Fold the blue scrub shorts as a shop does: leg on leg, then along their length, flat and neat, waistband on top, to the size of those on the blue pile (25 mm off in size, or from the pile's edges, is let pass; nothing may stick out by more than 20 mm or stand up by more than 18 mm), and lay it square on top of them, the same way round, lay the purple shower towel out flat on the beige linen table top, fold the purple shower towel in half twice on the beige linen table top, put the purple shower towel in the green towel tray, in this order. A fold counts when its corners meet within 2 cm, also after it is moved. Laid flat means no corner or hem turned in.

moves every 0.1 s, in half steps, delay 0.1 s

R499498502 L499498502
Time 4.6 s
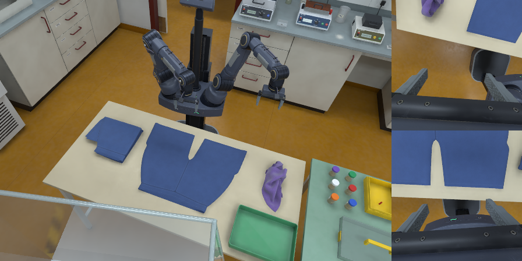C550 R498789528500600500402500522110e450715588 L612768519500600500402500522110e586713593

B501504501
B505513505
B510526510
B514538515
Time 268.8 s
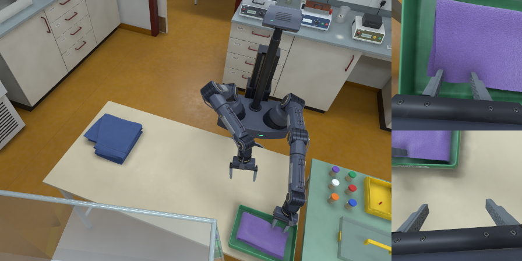C550 R575817432507595470403514519110e531738513 L621848377485595472407495535050e643772468

L506486505
L506472507502500499500
L506460507
L504456505
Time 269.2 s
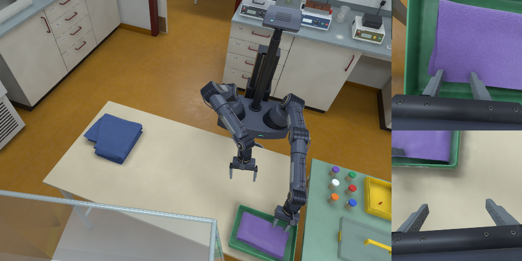C550 R576817432507595470403514519110e531738513 L621845377485595473407495535050e644769468

L504458505
L506466505
L505474503
L503484503502500501500
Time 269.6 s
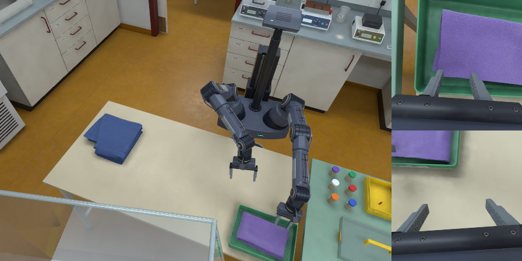C550 R576817432507595470403514519110e531738513 L622836378485595473407495535050e645765470

hold
hold
hold
hold
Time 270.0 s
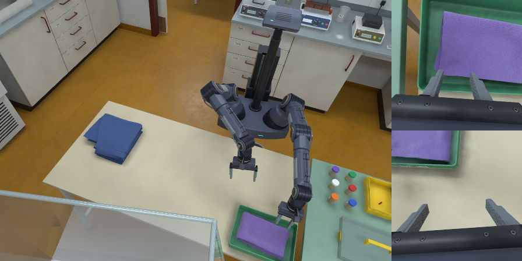C550 R576817432507595470403514519110e531738513 L623834378484595474407494535050e645765469

hold
hold
L499498502
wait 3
R499498504 L502494506498500501540
R496496509 L502488508500500500540
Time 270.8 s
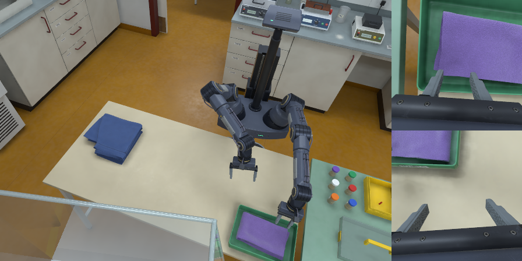C550 R576817432507595470403514519110e531738513 L622834378484595474407494535050e645765469

R490494515501500502500 L504478513499500498540
R485492519 L507470517499500498540
R481488527502500501500 L509460524500500500540
R476486532 L511454530500500500533
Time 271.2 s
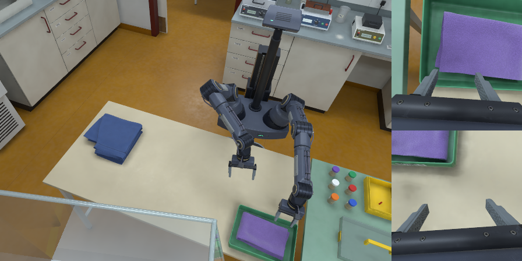C550 R574816434507595470403513519110e529736515 L623830380485595474407495535077e645759471

R470484538502502501500 L513450538
R465482546504502501500 L515450545502498499500
R464480548505500503500 L521452550504496501500
R462480549505500503500 L523452556506496500500
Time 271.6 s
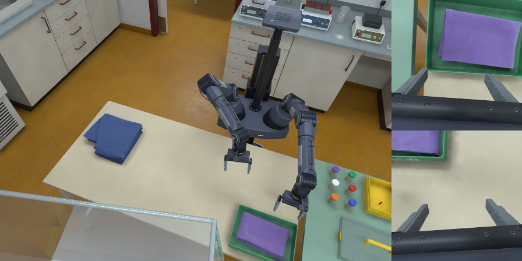C550 R567813442506596472403512520110e526732523 L626820387485595474406495535110e648746478

R462480549 L524456560506498500500
R461480551504500501500 L525458564504498501500
R461480551505500503500 L527460565504496501500
R460480549505502503500 L528464567506496500500
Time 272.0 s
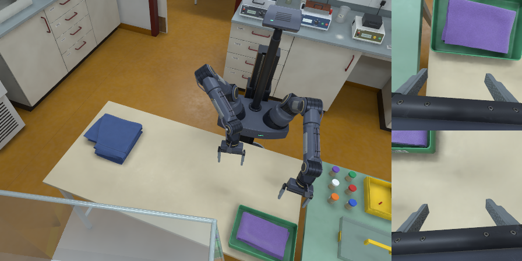C550 R559809453505597475403510520110e522726534 L631811400485596477406493532110e652732488

R462480549505502503500 L529470569506496500500
R465482546e490488545 L529476569507496502500
R470484540502500501500 L524482562
R472486533504500501500 L522488552504498501500
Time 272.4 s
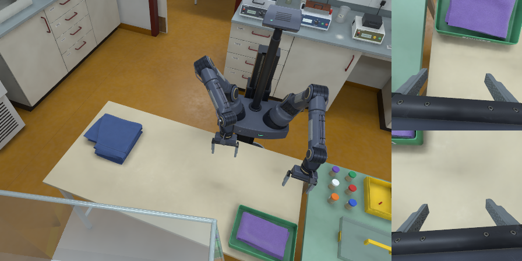C550 R551805463503598478403508521110e521722545 L638804414485597481405491529110e658722499

R481488527 L519492542
R485492521502500501500 L516494533502498499500e504486522
R490494515 L511496524502498499500
R494496508 L505498517
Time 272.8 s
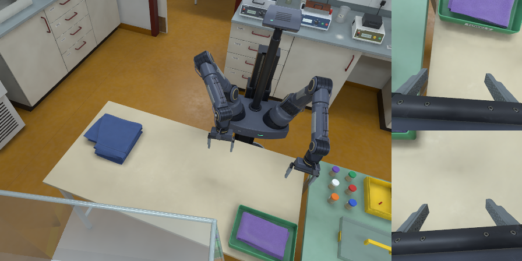C550 R546802469502598480403506521110e521720552 L642802424485597482404490527110e662717507

R497498505
hold
R501498502
hold
